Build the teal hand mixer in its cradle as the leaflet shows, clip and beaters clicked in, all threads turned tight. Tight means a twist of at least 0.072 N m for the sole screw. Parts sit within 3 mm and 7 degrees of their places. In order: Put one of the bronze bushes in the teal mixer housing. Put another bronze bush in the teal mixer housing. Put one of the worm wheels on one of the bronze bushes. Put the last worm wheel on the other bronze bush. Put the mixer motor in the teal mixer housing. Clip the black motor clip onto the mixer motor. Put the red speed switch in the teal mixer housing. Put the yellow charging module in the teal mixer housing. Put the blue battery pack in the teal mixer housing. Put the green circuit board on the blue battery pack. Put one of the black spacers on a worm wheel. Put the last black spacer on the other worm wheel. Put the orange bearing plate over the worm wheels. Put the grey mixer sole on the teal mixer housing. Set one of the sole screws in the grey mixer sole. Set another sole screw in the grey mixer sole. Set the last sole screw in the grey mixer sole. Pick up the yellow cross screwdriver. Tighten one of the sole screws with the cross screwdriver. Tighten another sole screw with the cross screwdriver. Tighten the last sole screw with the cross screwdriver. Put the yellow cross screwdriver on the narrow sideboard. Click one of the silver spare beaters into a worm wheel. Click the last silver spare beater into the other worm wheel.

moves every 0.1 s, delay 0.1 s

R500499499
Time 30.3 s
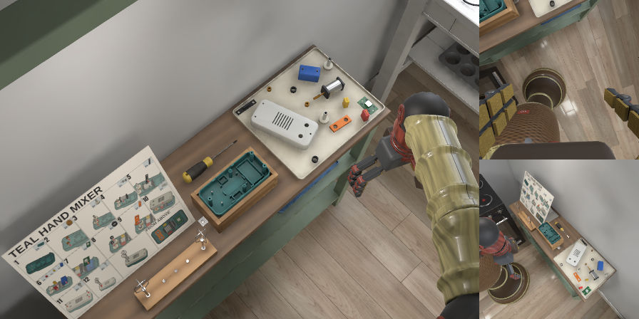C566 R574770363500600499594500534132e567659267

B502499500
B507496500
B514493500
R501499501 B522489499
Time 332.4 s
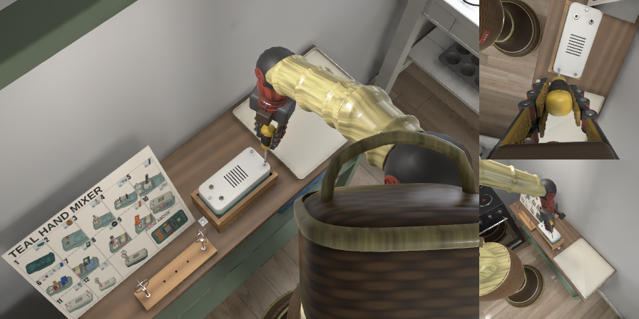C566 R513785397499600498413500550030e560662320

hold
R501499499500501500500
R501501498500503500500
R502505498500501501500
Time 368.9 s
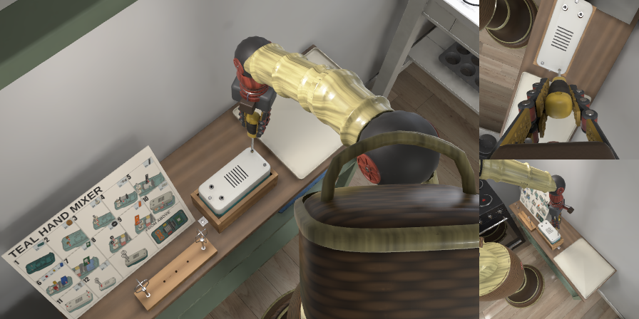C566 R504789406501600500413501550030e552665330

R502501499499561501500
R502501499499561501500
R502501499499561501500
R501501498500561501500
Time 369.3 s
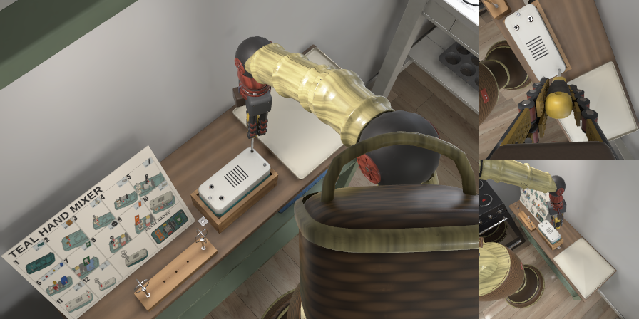C566 R504789406501600499482501598030e552665330

R501501498500561500500
R501501498500560500500
R502501499500560501500
R502501499500561501500
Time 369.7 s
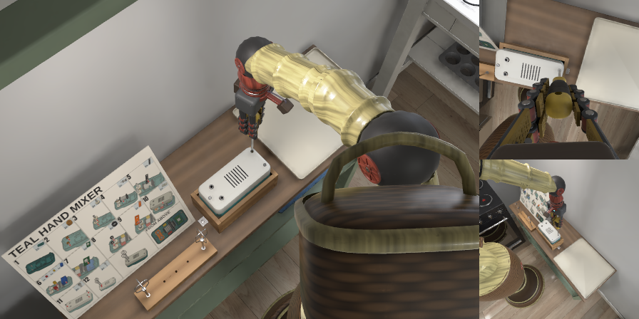C566 R504789405500600499563501578030e552665330

R502501499500561501500
R501501499500561500500
R501501499500561500500
R501501499500561500500
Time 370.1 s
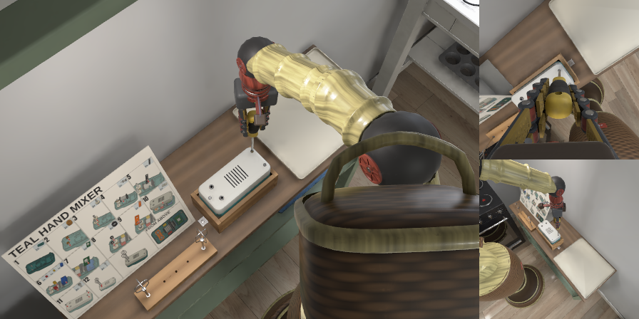C566 R504789405499600499600501503030e553665330

R502501499501560500500
R502501499501560500500
R502501499500561500500
R502501499500561500500
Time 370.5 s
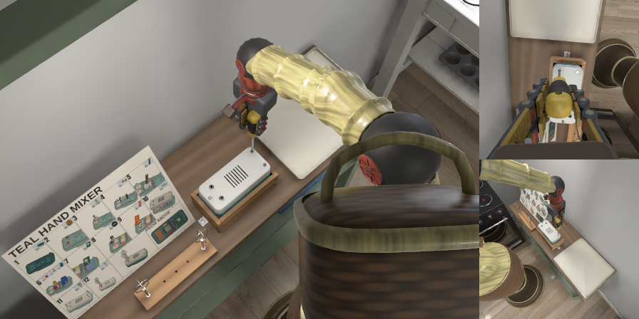C566 R504789406499600500568500426030e553665329

R501501499500560500500
R501501499500560500500
R502501499500561500500
R502500499500557500500
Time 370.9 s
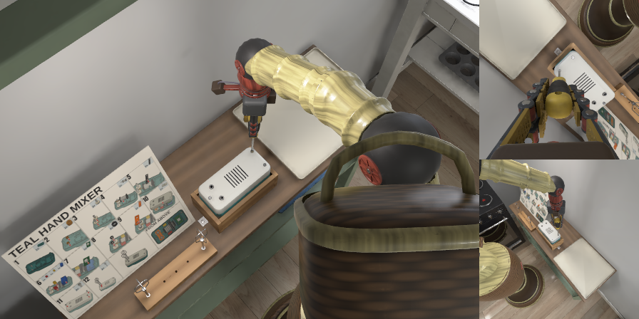C566 R504789406500600500488500401030e552665329

R502500499500537500500
R502500499500515500500
hold
hold
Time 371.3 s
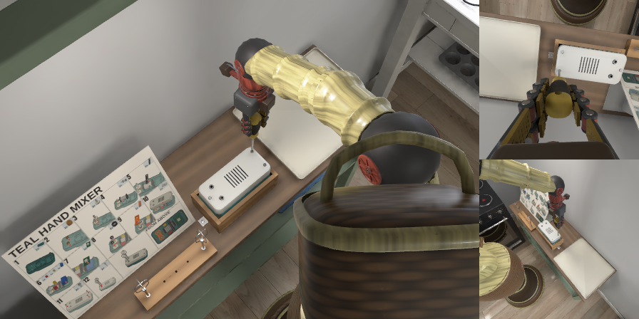C566 R504789406500600500438500421030e552665329

R501496499
R501492499500496500500
R501491499500475500500
R502494498500453500500
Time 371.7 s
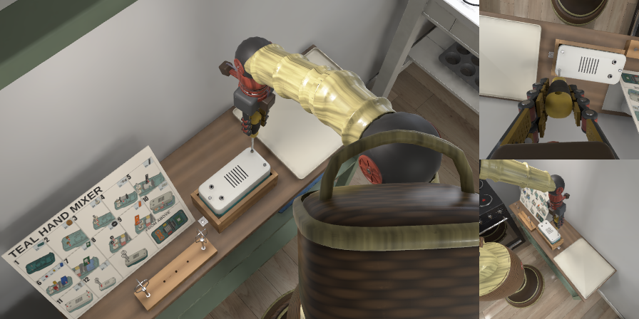C566 R504788406500600500442500418030e553665329

R502497498501441500500
R502498499501439500500
R502498499500438500500
R502498499500438499500
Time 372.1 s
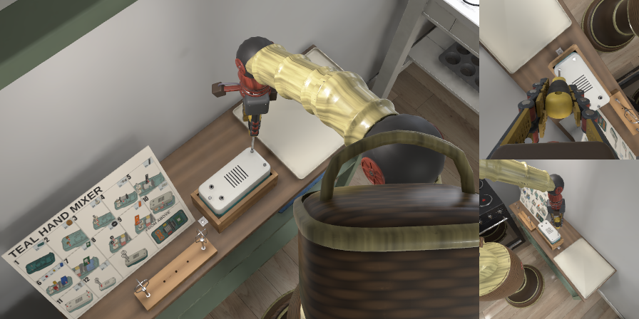C566 R504787406499600501522501402030e553665328

R502498499500438499500
R502498499500438500500
R502498499500438500500
R502498499500438500500
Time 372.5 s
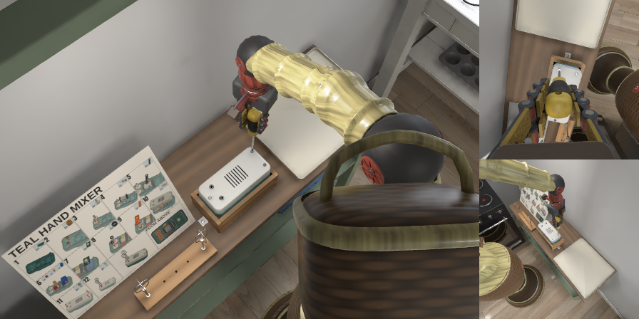C566 R504787405499600499589500455030e553665328

R502498499500438500500
R502498499500438500500
R502499500501438500500
R502499500501438500500
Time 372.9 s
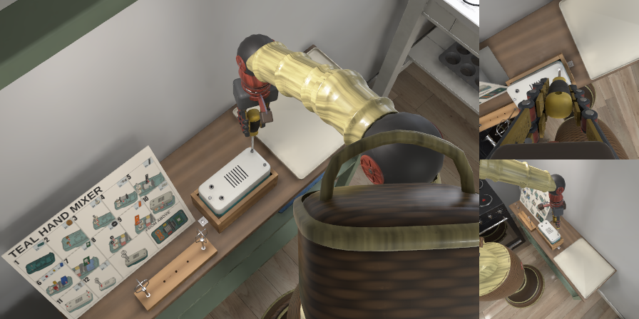C566 R504787405499600498595501531030e553665329

R502498500501438500500
R502498500500438500500
R502498500500438500500
R501498500500438500500
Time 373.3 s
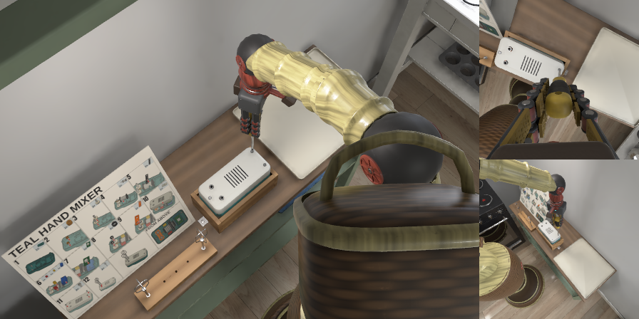C566 R504787406500600499536501593030e553665329

R501498500501438500500
R501498499501438500500
R501498499501438500500
R501498499501443500500
